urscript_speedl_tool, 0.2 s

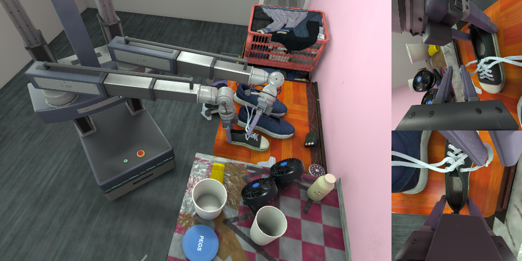R 156 880 642, 20 98 -5, -25 0 -97, 51. L 223 802 596, -42 65 -64, 29 76 58, 20. Camera 912, -1 80 61, 100 1 0

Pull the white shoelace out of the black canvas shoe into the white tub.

speedl(in_tool([0.000, 0.000, 0.000, 0.00, 0.00, 0.00]), a=5) # right
rq_move(123) # right
speedl(in_tool([0.010, 0.021, -0.029, 0.04, -0.09, -1.72]), a=5) # left
rq_move(191) # left
